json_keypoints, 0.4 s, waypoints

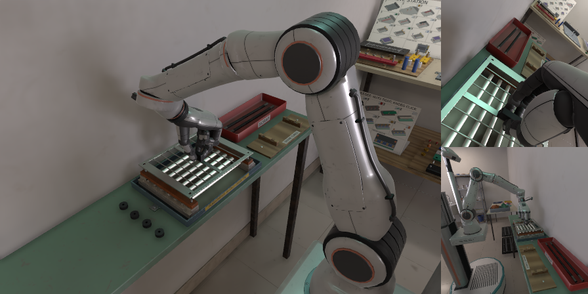R 592 -117 955, -1 1 -100, -5 -100 -1, 8, tips 21 50 176, 33 79 178, 8 79 177, -14 61 79, -31 59 72. Base. Camera 2 470 1570, 53 -62 -58, -77 -64 -2
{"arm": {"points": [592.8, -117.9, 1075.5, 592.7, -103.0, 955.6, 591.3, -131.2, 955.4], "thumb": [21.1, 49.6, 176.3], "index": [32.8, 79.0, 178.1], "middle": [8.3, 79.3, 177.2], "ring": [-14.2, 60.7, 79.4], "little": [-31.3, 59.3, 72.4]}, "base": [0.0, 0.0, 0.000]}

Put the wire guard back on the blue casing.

{"arm": {"points": [591.6, -115.7, 1073.8, 592.9, -107.3, 953.6, 592.2, -127.3, 953.9], "thumb": [23.6, 74.3, 167.6], "index": [30.9, 65.9, 173.1], "middle": [7.7, 68.3, 171.6], "ring": [-14.4, 61.1, 79.0], "little": [-30.4, 59.3, 73.0]}, "base": [0.0, -0.1, 0.000]}
